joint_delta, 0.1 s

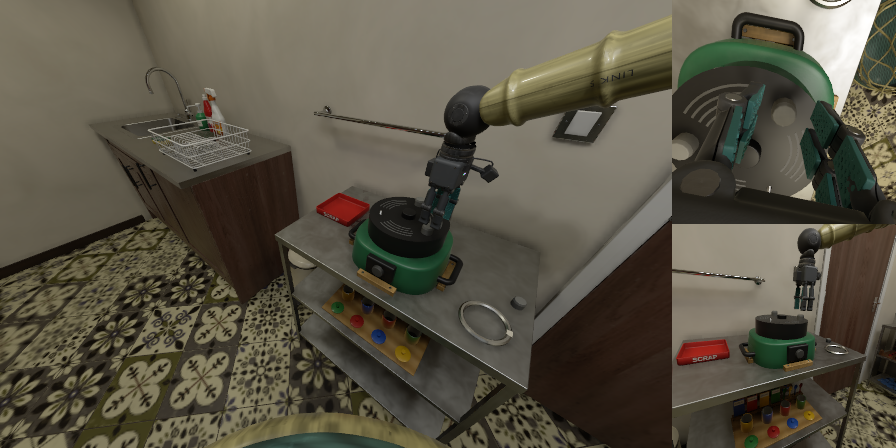R joints 156 30 33 114 138 66 172, 625 -170 215, -1 0 -100, -79 61 1, 48. Torso joints 466. Camera 136 12 529, 79 11 -60, 14 -99 0

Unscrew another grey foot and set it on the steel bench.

R527448452498556460502500 T501
